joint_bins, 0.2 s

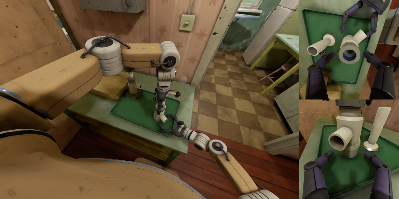R joints 20 8 -38 62 -36 9 94, 415 51 35, 36 90 -26, 93 -37 0, 78, tips 0 -48 146, 0 47 147. L joints 91 1 -96 66 -85 2 163, 431 94 150, 0 1 -100, -99 -14 0, 74, tips 0 45 146, 0 -45 146. Torso joints 560. Base. Head 21 50. Camera 90 27 625, 59 23 -77, 36 -93 0

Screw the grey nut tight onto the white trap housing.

130 125 126 121 129 130 126 159 128 128 128 128 128 128 130 128 122 130 133 132 131 149 128 128 128 128 128 128 129 128 128 128 128 128
